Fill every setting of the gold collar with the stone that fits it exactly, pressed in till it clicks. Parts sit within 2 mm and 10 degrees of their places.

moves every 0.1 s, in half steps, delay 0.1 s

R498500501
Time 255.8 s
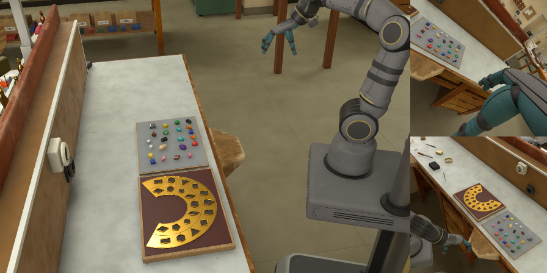C535 R560638570500600500403500523080t513490603i518589604m503590605e624597499

B505497500
B516491500
B530483499
B540478499
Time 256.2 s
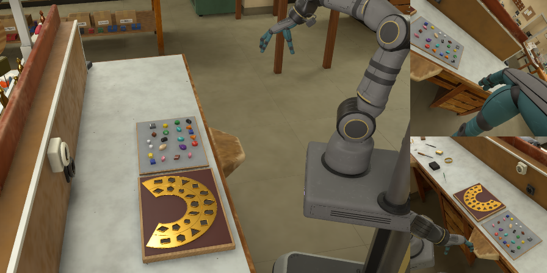C535 R557637573500600500403500523080t513490603i518589604m503590605e622597501

B543476499
B538479499
B526485499
hold
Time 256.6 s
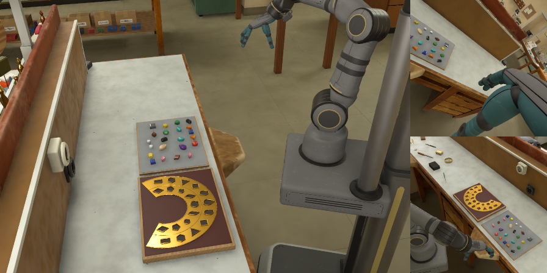C535 R542638587500600500403500523080t513490603i518589604m503590605e608597514

hold
hold
hold
hold
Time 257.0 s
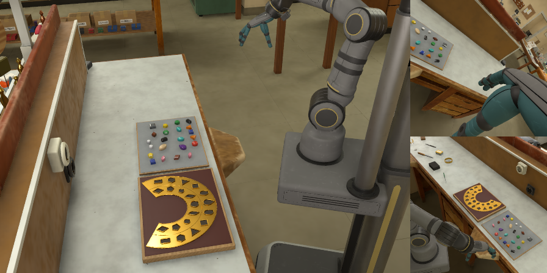C535 R542638587500600500403500523080t513490603i518589604m503590605e605597516

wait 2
Rm500499500
Ri498500500m500484499
Ri496500500m500463488
Ri496500500m501453468
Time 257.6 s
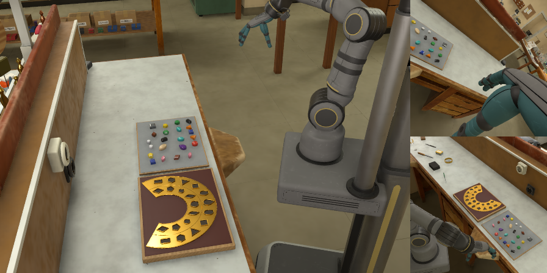C535 R542638587500600500403500523080t513490603i517589604m503579605e605597516

Ri497500500m502465463
Rm501485473
hold
Rm500499495
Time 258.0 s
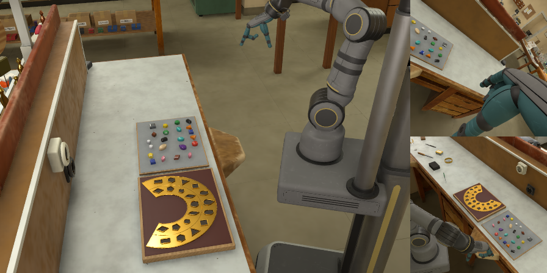C535 R542638587500600500403500523061t513490603i513589604m505537567e605597516

Rm500500496
R492504497500498500500t500506501i500495501
R485514492500496500500t500511501i500489501
R469528481500492500500t500512501i500488501
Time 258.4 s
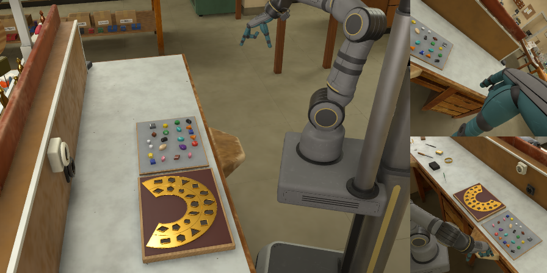C535 R542638587500600500403500522055t513493604i513585605m505537562e605597516

R452540474500488500500t500512500i500487500
R437554463500486500500t500512500i500487500
R424566456500486500500t500512500i500488500
R418574448500486500500t500512500
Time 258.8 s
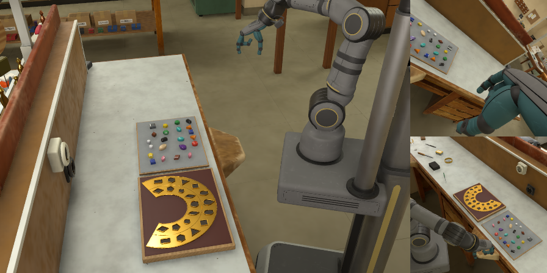C535 R533646582500600500401500516032t513508605i513568605m505537562e604596517

R418576441500486500500t500510499i500490499m500500499
R418576437500486500500t500498500i500498500m501500500
R418576439500486500500t500501500i500498500m500500501
R418576439500486500500t501509499i501491499m500499500
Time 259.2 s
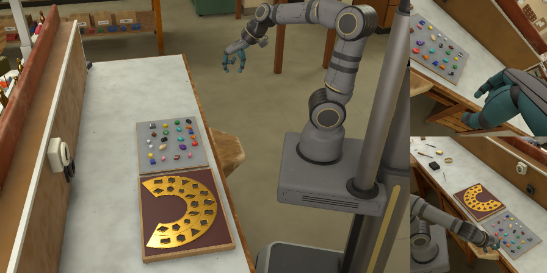C535 R519659572500600500400500507020t513516604i513561605m505537562e598595519

R418576441500486500500t502525493i503477492m500500498
R418576443501486502500t500502500i500499500m500500501
R417576444501486502500t499492501i498510502m500500501
R417576444499486503500
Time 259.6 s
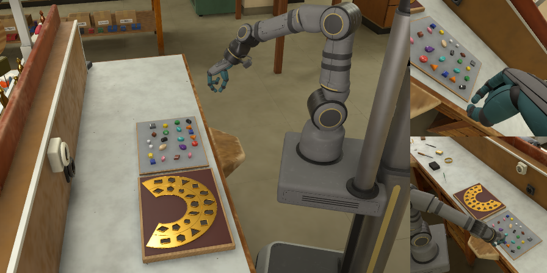C535 R505673561501600500400501498003t514528603i514550603m505536562e585595520

R417576444498486501500
R422572446500484500500t500498501
R430564453501484502500
R444548464501486502500
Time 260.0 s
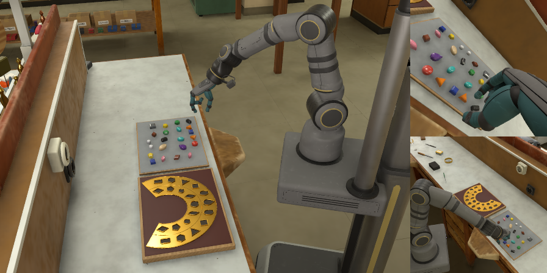C535 R491686551501600500401501489017t513518604i513560605m505536562e568598518

R460534475499490503500
R476520487499492503500
hold
R497502499
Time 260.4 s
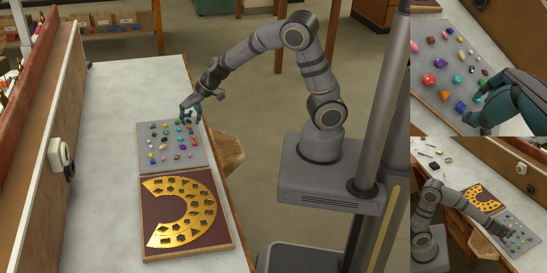C535 R484692547500600500401500483017t513518605i513560605m505536562e562601518

R500498500500500500500
R500498500
hold
hold
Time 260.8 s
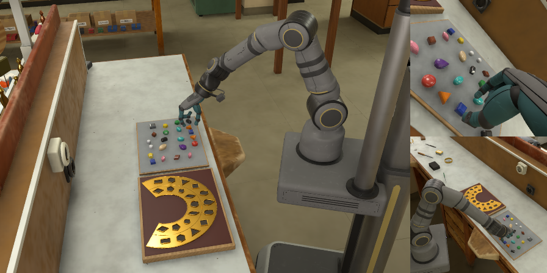C535 R484692547500600500402500483017t513518605i513560605m505536562e562601518

R498502501
R498508501
R498514501
R498520501
R500526500
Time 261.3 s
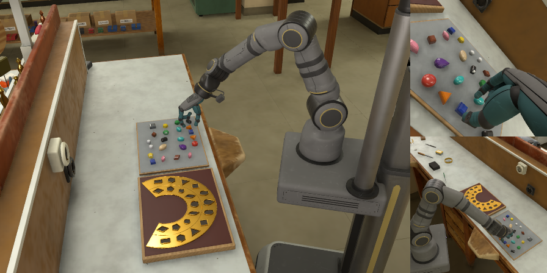C535 R484693546500600500402500483017t513518605i513560605m505536562e561601518

R501530502
R500530500
R500524500
R500516500
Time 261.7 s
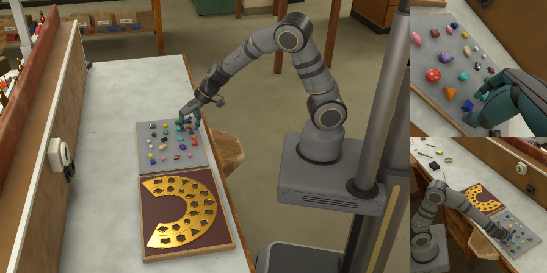C535 R484699546500600500402500483017t513518605i513560605m505536562e558603519

R501508502
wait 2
Rt500501500
R498506501t500506500i500496500
R498502501
Ri500495500
